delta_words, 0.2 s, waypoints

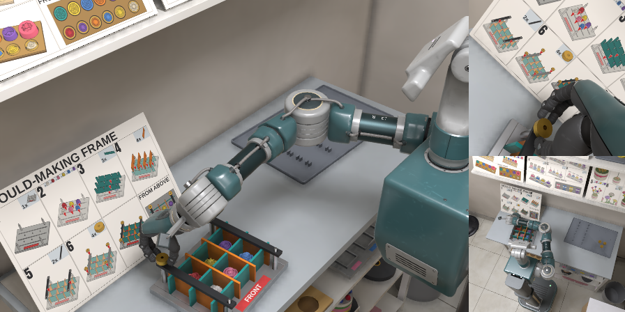R -158 938 868, 1 100 0, -85 1 52, 24, tips 12 27 124, 25 65 125, 5 66 125, -10 41 57, -22 42 51. Base. Camera 1034, 0 61 79, 100 1 0

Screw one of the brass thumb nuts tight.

R right 0 tipaway 0 open 6t501497500i500503500m500504500r500500500l501499501 B500500500
